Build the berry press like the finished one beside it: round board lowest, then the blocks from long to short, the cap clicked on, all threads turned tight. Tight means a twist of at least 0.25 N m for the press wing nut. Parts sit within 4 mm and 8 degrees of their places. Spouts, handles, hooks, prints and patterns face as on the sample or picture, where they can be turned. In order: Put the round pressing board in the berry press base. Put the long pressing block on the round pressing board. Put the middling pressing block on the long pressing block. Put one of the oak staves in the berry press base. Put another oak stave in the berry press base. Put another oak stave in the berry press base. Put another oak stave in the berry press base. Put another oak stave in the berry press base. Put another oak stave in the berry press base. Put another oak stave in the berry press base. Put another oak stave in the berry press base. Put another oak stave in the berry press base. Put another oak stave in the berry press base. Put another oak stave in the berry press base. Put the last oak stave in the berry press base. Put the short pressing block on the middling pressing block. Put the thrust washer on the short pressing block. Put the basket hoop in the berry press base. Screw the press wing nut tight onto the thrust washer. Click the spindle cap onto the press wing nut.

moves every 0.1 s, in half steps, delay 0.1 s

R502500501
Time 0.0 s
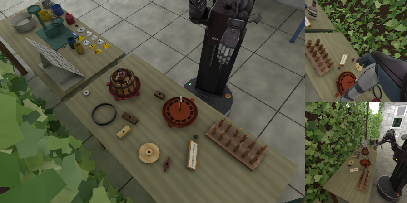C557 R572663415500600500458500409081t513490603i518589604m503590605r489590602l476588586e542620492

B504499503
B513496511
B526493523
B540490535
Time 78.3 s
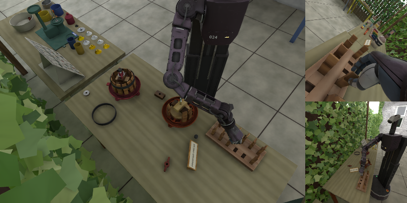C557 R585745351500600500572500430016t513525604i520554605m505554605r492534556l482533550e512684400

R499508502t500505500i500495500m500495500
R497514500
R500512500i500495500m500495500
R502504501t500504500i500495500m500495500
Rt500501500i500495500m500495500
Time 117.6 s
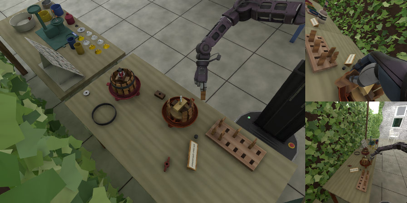C557 R550719412507597479472481406004t512531605i520547606m505548605r492535547l482536543e601651478

R441536515496562499500
R455528493497544500500e486518476
R471520482499524502500
R487512485499510502500
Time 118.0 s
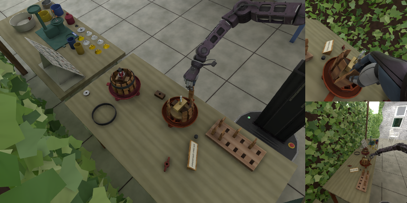C557 R537726417497597474435479427004t512531605i520547606m505548605r492535547l482536543e600654477

R499508494
R502502497
R502498497502500501500
R502498497
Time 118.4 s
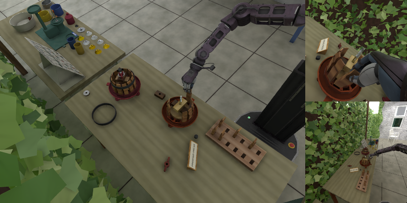C557 R535728416496596474431478431004t512531605i520547606m505548605r492535547l482536543e599656474

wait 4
R502498497
hold
hold
hold
R502500497500502500500
R499502494500506497500
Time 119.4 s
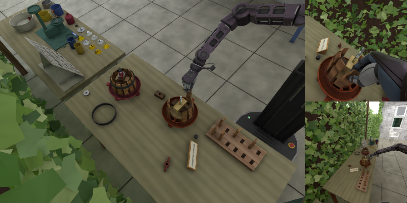C557 R535728415495597474432478430004t512531605i520547606m505548605r492535547l482536543e599656474

R496506492501508496500
R495506494502506497500
R499508494501504498500
R501508498
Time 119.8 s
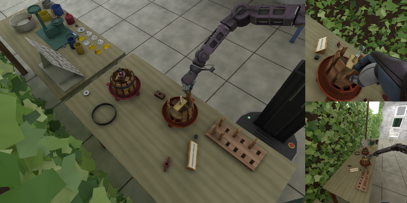C557 R534729415496597475428480433004t512531605i520547606m505548605r492535547l482536543e598656473

R502506504
R502502507
R502502507
R500504503503500500500
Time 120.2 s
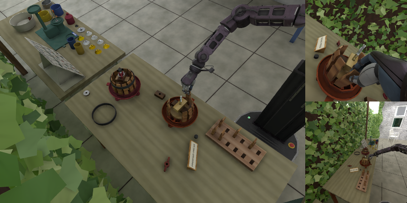C557 R534731415496597475428480434004t512531605i520547606m505548605r492535547l482536543e599657473

R499504494507500498500
R500504487511500499500t502515494m500492496r500501500
R501502486513502500500
R501504486513502500500
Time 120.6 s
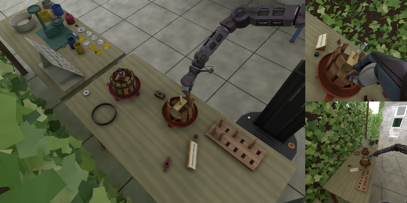C557 R534732415497598479427484433004t512531605i520547606m505548605r492535547l482536543e597657471

R503504487511502499500
R503504487511500499500
R503502487511500499500
R504504485511500499500
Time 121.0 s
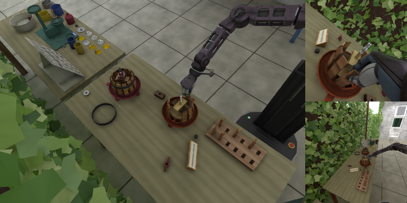C557 R534733413498599487427490433004t512531605i520547605m506548605r492536547l482536542e595654467

R504506485511500499500
R504506485513500500500e485486471
R502502491
R502498494504502501500
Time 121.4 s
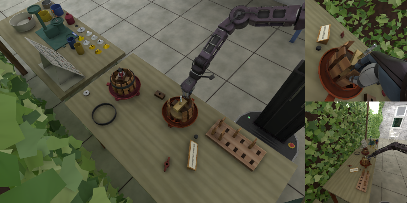C557 R534735411499600495427496432004t512531605i520547605m506548605r492536547l482536542e592651462

hold
hold
hold
Rt501509497i499496498m499496498
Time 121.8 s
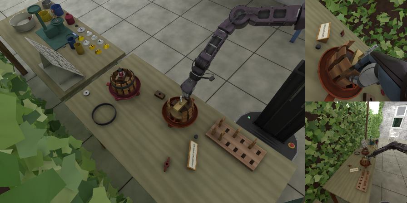C557 R533735410498600497426497433004t512531605i520547605m506548605r492536547l482536542e591650460

R504500498t500501500i500499500m500499500
Rt500498500i500502500m500502500
R504498498t500496500i500504500m500504500
R503490500t500495500i500507500m500506500r500500501l500500501
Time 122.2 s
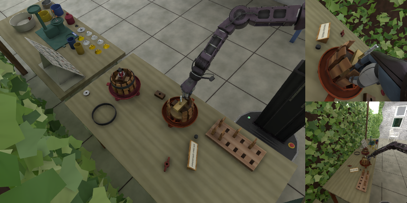C557 R533735410498600497426497433006t512529605i520548606m506548605r492536547l482536542e591650460

R504476498i500506500r500499503l500499503
R504454498i500503500l501497504
R511436496500498500500r500499505l500499503
R535432474500488500500l501498503
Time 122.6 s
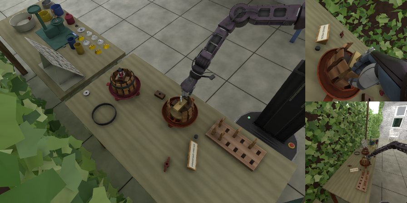C557 R533731410498600497426497433017t512525605i520554605m506554605r492535549l482534545e592648463

R565440449500478500500r500500503
R585470429500472500500l501499502
R595498419501468498500r500500502
R602518414501464498500l500500501e486502472
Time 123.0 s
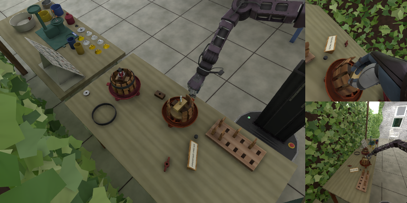C557 R544720402498600497435497424017t512524605i520554605m506554605r492534553l482532548e594644468

R602524414501464498500l500500501e486508466
R599524417500464500500r500499501e485514461
R601522419501464498500
R602514417501464498500
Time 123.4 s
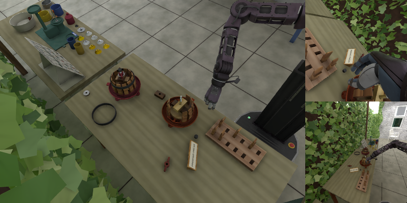C557 R564724385499600498456498410017t512524605i520554605m506554605r492534555l482532549e591646461

R602506417500464500500
R599494417500464500500
R594482421500466500500
R576476438500476500500e490496447
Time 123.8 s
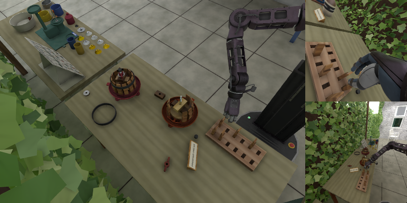C557 R584725369500600498480498402017t512524605i520554605m506554605r492533555l482532549e588649450

R556476457500484500500
R530484478
hold
hold
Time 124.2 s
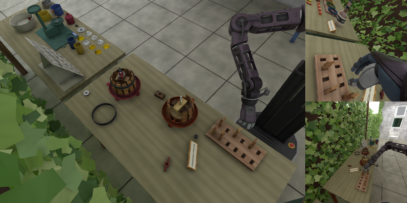C557 R596721359500600499493499400017t512524605i520554605m506554605r492533555l482532549e587648442

hold
hold
hold
R503500500
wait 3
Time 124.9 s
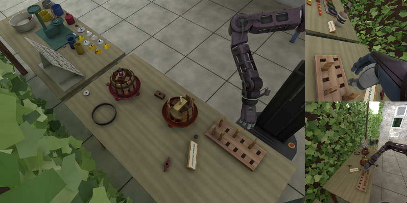C557 R596721359500600498493498400017t512524605i520554605m506554605r492533555l482532549e587648442

B500498501
B500493504
R502500501 B500485508
B500476512
B500468516
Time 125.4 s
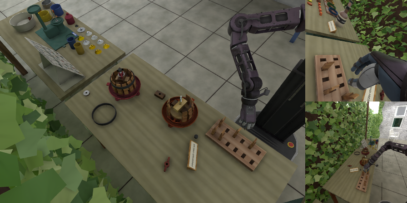C557 R595721359500600499494499400017t512524605i520554605m506554605r492533555l482532549e585648443

B501461520
B501455524
B501449527
B501445529
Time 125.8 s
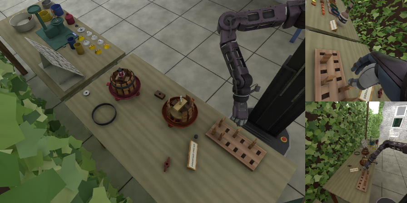C557 R587721364500600498499498400017t512524605i520554605m506554605r492533555l482532549e572648447

B502440531
B502438532
B501438533
B501437533
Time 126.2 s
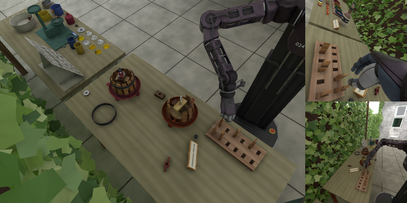C557 R574721371500600498508498400017t512524605i520554605m506554605r492533555l482532549e552648451

B502438533
B502441531
B501444530
B501447528
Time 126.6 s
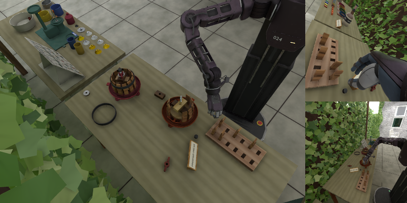C557 R560721376501600498517498402017t512524605i520554605m506554605r492533555l482532549e531648454

B501453525
B501459521
B500466517
B500473514
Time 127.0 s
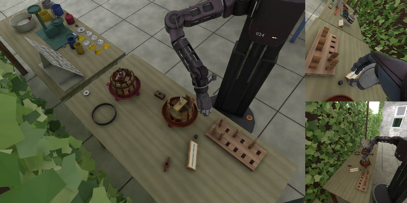C557 R549721379501600498525498403017t512524605i520554605m506554605r492533555l482532549e515648455

B500482510
B500490505
hold
hold
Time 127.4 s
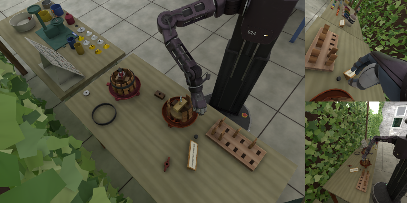C557 R544721380501600498528498404017t512524605i520554605m506554605r492533555l482532549e507648455

hold
hold
hold
hold
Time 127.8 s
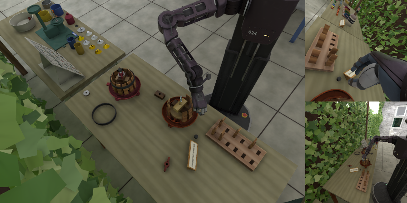C557 R545721380501600499528498404017t512524605i520554605m506554605r492533555l482532549e507648455

hold
hold
R530494490500494500500
R560492481500486500500
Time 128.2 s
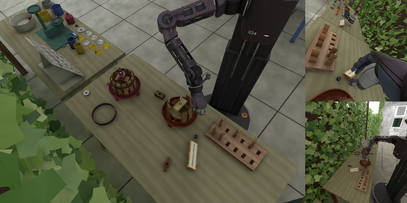C557 R544721380501600499528498404017t512524605i520554605m506554605r492533555l482532549e507648455

R596500468502474501500
R617514459502466501500
R630524454502462501500e550514397
R634530454500460500500
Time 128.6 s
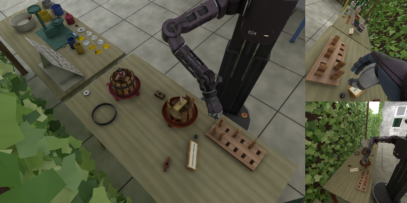C557 R564723373500600500546499411017t512524605i520554605m506554605r492533555l482532549e512651443

R630536456500462500500
R622546460500464500500
R596562468499472502500
R567576479500482500500
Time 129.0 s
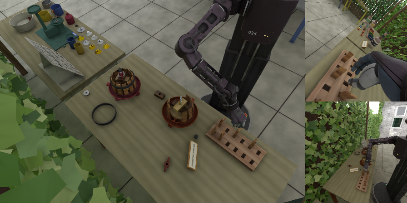C557 R590731365500600500567500426017t512524605i520554605m506554605r492533555l482532550e527655422

R533572490500492500500
R511556499
R502530501
hold
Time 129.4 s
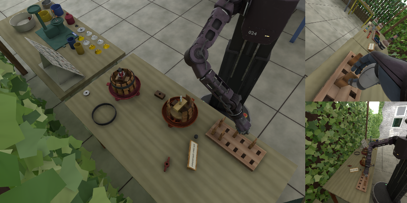C557 R596744363500600500571500430017t512524605i520554605m506554605r492533555l482532550e537663416

hold
hold
R509474495e500478490
R522452482
R548446454
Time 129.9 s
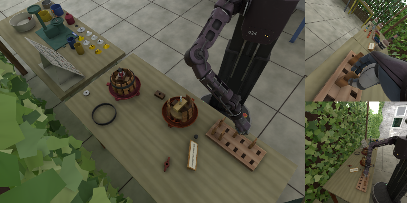C557 R596743362500600500571500430017t512524605i520554605m506554605r492533555l482532550e538663415

R573464432
R574496431
R559530447
R528546474
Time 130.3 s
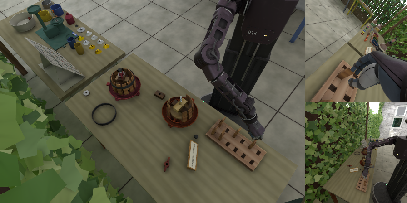C557 R608736351500600500571500430017t512524605i520554605m506554605r492533555l482532550e549659407

R509544492
R500530500
hold
hold
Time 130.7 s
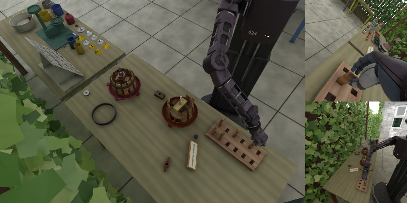C557 R611745347500600500571500430017t512524605i520554605m506554605r492533555l482532550e557666406

hold
R500508503500498500500t500507500i500494500m500495500
R500516503
R500514503500498500500t500507500i500494500m500494500
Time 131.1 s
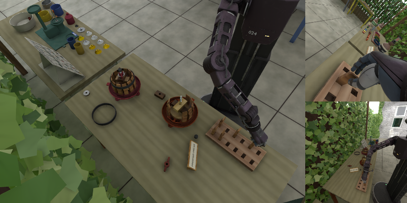C557 R611745347500600500572500430015t512525605i520553606m506554605r492533555l482532550e558667406

Rt500507500i500494500m500494500
Rt500502500i500499500m500496500
Rt501508497i499497498m499498498
Rt502514494i498495497m499496497r500500498l500501499
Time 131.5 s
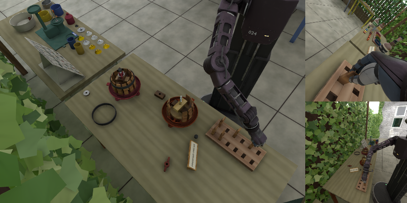C557 R611747347500600500572500431005t512530606i521548606m506548606r492533555l482532550e558668406

Rt502518492i498492497m499494496l501500498
Rt502516494r500500497
R503490500m500493497l501500498
R503472500r500500498l500500498
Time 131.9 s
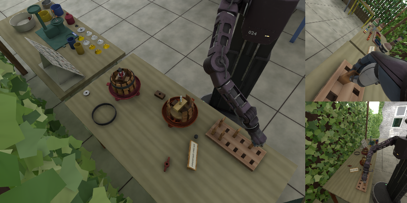C557 R611747347500600500572500431004t512532604i520548606m505549605r492533553l483533548e558668407

R498446499499502502500r500500498l500500498e479452488
R491422498499504502500e466434489
R467410500500514503500r500500498l500500498e452426496
R434410500502528504500
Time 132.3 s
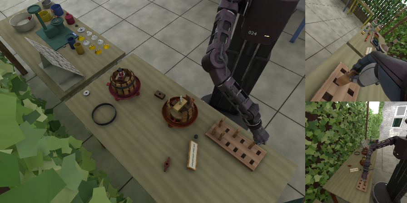C557 R610738347499600500571500430004t512532605i520548606m506549605r492533551l483533546e554660405

R402422505501542506500r500500498l500501498
R383438513502550507500
R376454520502554507500
R370466524505554506500r500501499l500501499e430476552
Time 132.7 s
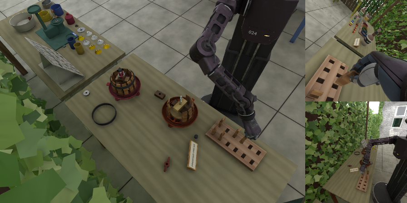C557 R593722348496600501551503414004t512532605i520548606m506549605r492533549l482533544e539648410

R372476528505554506500e437476552
R372484532505556506500e442484556
R375488537505556506500e448490558
R373490541507556508500r499501499l500501500e453490557
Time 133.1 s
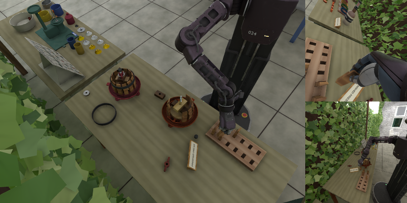C557 R566717353493600506515507401004t512532605i520548606m506549605r492534548l482534543e525644421

R375498545508556506500e461488551
R374502549508556506500
R378502553508556503500
R379508558508556503500
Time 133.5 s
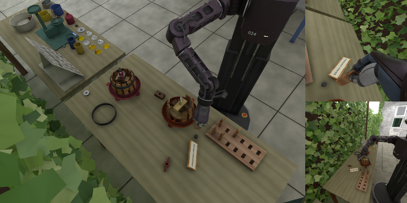C557 R539716361493599513475511404004t512532605i520548606m506549605r491535547l482535543e516642432

R388520563508552503500r500501500e477500546
R395532570509552502500
R423540564506542502500
R458546548504526501500
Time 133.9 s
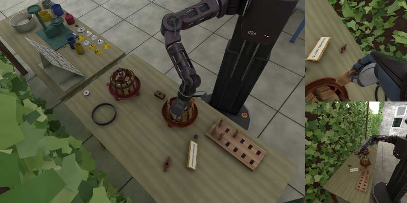C557 R515720374499598520441515421004t512532605i520548606m506549605r491535547l482535543e511643443

R486540527502510501500
R501526511
R503510502
R504502501
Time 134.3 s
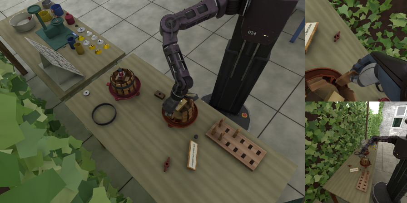C557 R509728381501598522432516429004t512532605i520548606m506549605r491536547l482535543e510647446

hold
hold
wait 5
R504500501500502500500
R506502505499506502500
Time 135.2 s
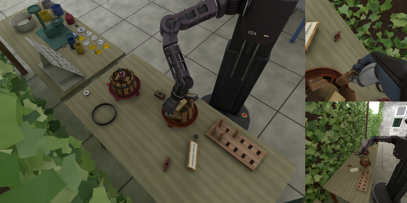C557 R510728381501598522432516429004t512532605i520548606m506549605r491536547l482535543e510647446

R507506508497508500500
R505508506497508500500
R504508505
R503508502499502502500
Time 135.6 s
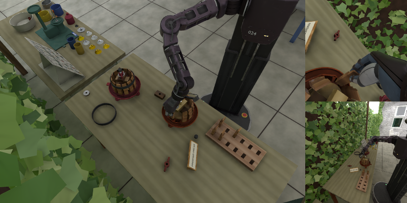C557 R510729382502598520429515432004t512532605i520548606m506549605r491536547l482535543e510648446

R502508497
R503506492
R503504492
R504502495
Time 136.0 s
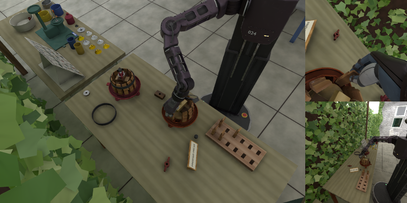C557 R510731382501598520428515432004t512532605i520548606m506549605r491536547l482535543e511650445

R503502502494500501500
R504504508489502501500
R505504514489502501500t501514495
R505504514489500501500
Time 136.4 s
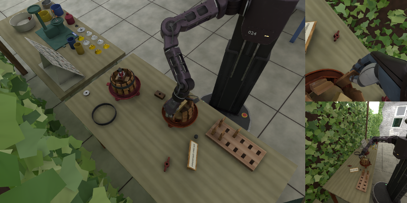C557 R511732381501599517427512432004t512532605i520548606m506549605r491536547l482535543e510650446

R503504512489500501500
R503506512489502501500
R503506512489502501500
R503506512489500501500
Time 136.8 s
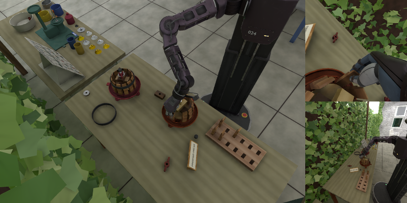C557 R511733384500600509427506432004t512532605i520548606m506549605r491536547l482535543e509652451

R503504512489500501500
R503506512489500501500
R503504510490500500500
R502502507e498500509
